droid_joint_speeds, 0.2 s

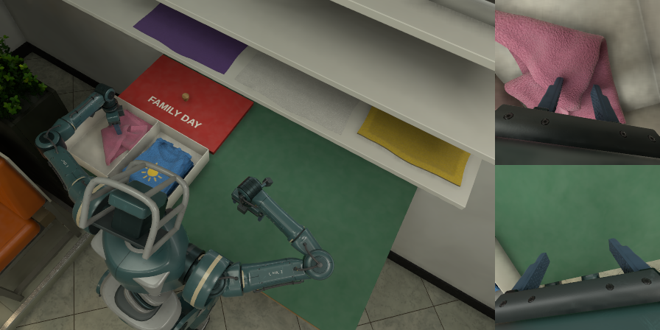R joints 104 53 -84 130 -77 95 -98, 343 -173 179, 9 3 -100, -8 -100 -3, 101. L joints 74 78 -79 76 92 -90 -44, 413 542 39, -8 -8 -99, 65 75 -12, 47. Torso joints 315. Base. Camera -132 -388 1420, 44 22 -87, 53 -85 5

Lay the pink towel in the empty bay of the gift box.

[0.00, 0.00, 0.00, 0.00, 0.00, 0.00, 0.00, 0.09, -0.05, -0.01, -0.01, -0.01, 0.00, 0.06, -0.01, 0.57, 0.000, 0.000, 0.000, 0.00]
